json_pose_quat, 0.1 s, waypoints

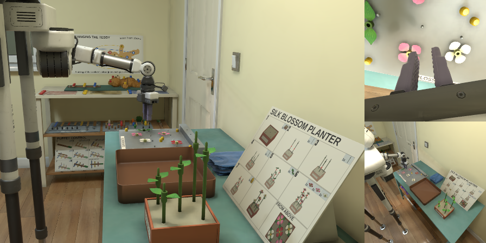R 580 341 104, -1 0 -100, 48 -88 0, 20. Base. Camera 434 -1248 466, 19 95 -23, 98 -19 2
{"arm": {"position": [0.580, 0.341, 0.104], "rotation": [0.000, -0.969, -0.247, 0.006], "gripper": 0.020}, "base": [0.000, 0.000, 0.000]}

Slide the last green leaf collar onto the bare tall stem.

{"arm": {"position": [0.575, 0.428, 0.073], "rotation": [0.000, -0.970, -0.244, 0.012]}}
